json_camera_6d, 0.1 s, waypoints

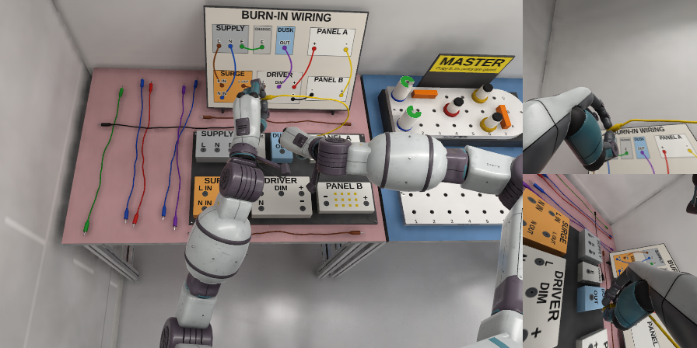R 113 -83 1227, 16 5 99, -80 -58 16, 0, tips 21 47 152, 34 68 154, 9 64 154. L 1 -198 1021, 25 -54 80, 26 84 48, 0, tips 26 -44 134, 29 -69 135, 9 -56 78. Base. Camera 1201, 7 -41 -91
{"right": {"position": [0.113, -0.083, 1.227], "rotation": [-0.578, 0.814, 0.055, -0.800, -0.578, 0.162], "gripper": 0.000, "thumb": [0.021, 0.047, 0.152], "index": [0.034, 0.068, 0.154], "middle": [0.009, 0.064, 0.154]}, "left": {"position": [0.001, -0.198, 1.021], "rotation": [0.933, -0.085, -0.350, 0.256, 0.840, 0.479], "gripper": 0.000, "thumb": [0.026, -0.044, 0.134], "index": [0.029, -0.069, 0.135], "middle": [0.009, -0.056, 0.078]}, "base": [0.000, 0.000, 0.000]}

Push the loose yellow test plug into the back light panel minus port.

{"right": {"position": [0.213, -0.088, 1.238], "rotation": [-0.555, 0.830, 0.060, -0.809, -0.555, 0.192], "gripper": 0.001, "thumb": [0.022, 0.054, 0.150], "index": [0.033, 0.065, 0.152], "middle": [0.008, 0.061, 0.152]}, "left": {"position": [0.086, -0.201, 1.061], "rotation": [0.933, -0.075, -0.353, 0.263, 0.810, 0.524], "gripper": 0.000, "thumb": [0.028, -0.055, 0.129], "index": [0.030, -0.058, 0.128], "middle": [0.009, -0.056, 0.078]}, "base": [0.000, 0.000, 0.000]}
